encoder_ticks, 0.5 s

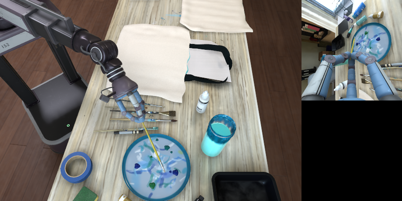R joints -18 81 81 -27 -42 -146, 819 180 216, 80 -5 -59, -59 4 -80, 0, tips 0 -10 147, 5 2 146, -5 3 146. Torso joints 632. Camera 1132 -1 862, -45 32 -83, 61 79 -2
1838,81,81,1744,1573,388,0,0,-10,147,5,2,146,-5,3,146,632

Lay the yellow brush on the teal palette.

1836,80,80,1731,1584,398,0,0,-1,142,-3,-5,140,3,-4,141,577
